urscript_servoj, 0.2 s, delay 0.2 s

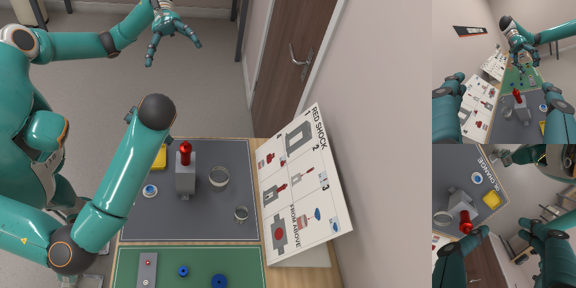R joints 84 42 -35 90 -71 99 100, 427 -30 309, -19 52 -83, -83 37 42, 49, tips 0 -34 146, 12 32 147, -12 32 147. L joints 48 48 8 98 -64 77 -150, 477 182 395, 21 -97 -13, -89 -14 -42, 126, tips 0 75 145, 12 -74 147, -12 -74 147. Torso joints 486. Base. Camera 543 -592 972, 7 62 -78, 100 -2 7
servoj([1.4577, 0.7345, -0.6104, 1.5690, -1.2317, 1.7325, 1.7434]) # right
rq_move(155) # right
set_thumb([0.000, -0.034, 0.146]) # right
set_index([0.012, 0.032, 0.147]) # right
set_middle([-0.012, 0.032, 0.147]) # right
servoj([0.8300, 0.8422, 0.1438, 1.7161, -1.1132, 1.3388, -2.6205]) # left
rq_move(0) # left
set_thumb([0.000, 0.075, 0.145]) # left
set_index([0.012, -0.074, 0.147]) # left
set_middle([-0.012, -0.074, 0.147]) # left
set_torso([0.486])
set_base([0.000, 0.000, 0.0000])

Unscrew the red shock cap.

servoj([1.6642, 0.7250, -0.8455, 1.4823, -1.2422, 1.7759, 2.1900]) # right
rq_move(154) # right
set_thumb([0.000, -0.035, 0.146]) # right
set_index([0.012, 0.033, 0.147]) # right
set_middle([-0.012, 0.033, 0.147]) # right
servoj([0.8317, 0.8437, 0.1452, 1.7181, -1.1127, 1.3382, -2.6188]) # left
set_base([0.000, 0.000, 0.0001])
